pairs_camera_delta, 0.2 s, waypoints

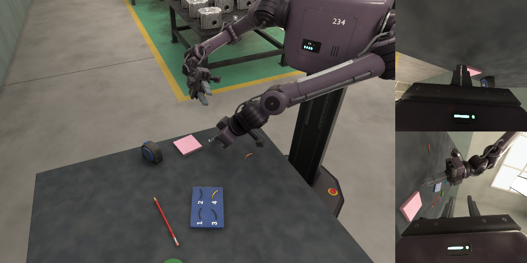R 31 -116 985, 25 62 -75, 29 -78 -55, 30. L 56 35 982, -52 40 76, -49 59 -64, 3. Camera 698, -4 -76 -64

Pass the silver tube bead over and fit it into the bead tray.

R: position x=+0 y=+0 z=+1 grip=-8 | L: position x=+3 y=-14 z=-11 rotation rx=+6.6 ry=-7.0 rz=-4.4 grip=-2
